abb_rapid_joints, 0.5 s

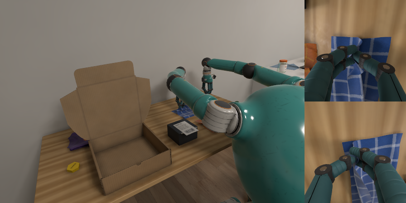R joints 127 33 -80 36 99 -98 -160, 672 -109 863, -8 -1 -100, -98 -18 8, 0, tips 0 -4 144, 12 -2 145, -12 3 147. L joints 128 39 -94 50 -68 110 46, 586 158 854, -37 19 -91, 92 20 -33, 0, tips 0 4 145, 12 -5 147, -12 -6 145. Torso joints 324. Base. Camera -398 628 1362, 89 -25 -39, -30 -95 -9
T_ROB_R: MoveAbsJ [126.7,33.1,-80.5,36.0,99.3,-98.3,-159.6], vmax, fine, tool0;
T_ROB_R: g_MoveTo 0.0;
T_ROB_R: Set_thumb [0.0,-4.1,144.5];
T_ROB_R: Set_index [11.5,-2.1,145.3];
T_ROB_R: Set_middle [-11.5,3.1,147.4];
T_ROB_L: MoveAbsJ [128.4,39.2,-93.7,49.6,-67.9,110.1,46.4], vmax, fine, tool0;
T_ROB_L: g_MoveTo 0.0;
T_ROB_L: Set_thumb [0.0,4.4,145.4];
T_ROB_L: Set_index [11.5,-4.6,147.4];
T_ROB_L: Set_middle [-11.5,-5.8,145.1];
Set_torso [323.9];
Set_base [0.0,0.0,0.0];

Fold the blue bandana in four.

T_ROB_R: MoveAbsJ [130.6,34.7,-82.4,37.0,104.0,-105.2,-158.9], vmax, fine, tool0;
T_ROB_R: Set_thumb [0.0,22.0,127.3];
T_ROB_R: Set_index [11.5,-20.1,134.3];
T_ROB_R: Set_middle [-11.5,-20.7,133.6];
T_ROB_L: MoveAbsJ [133.8,40.4,-102.0,51.7,-57.2,110.8,46.7], vmax, fine, tool0;
T_ROB_L: Set_thumb [0.0,-23.4,127.1];
T_ROB_L: Set_index [11.5,19.6,134.3];
T_ROB_L: Set_middle [-11.5,12.9,135.3];
Set_torso [325.3];
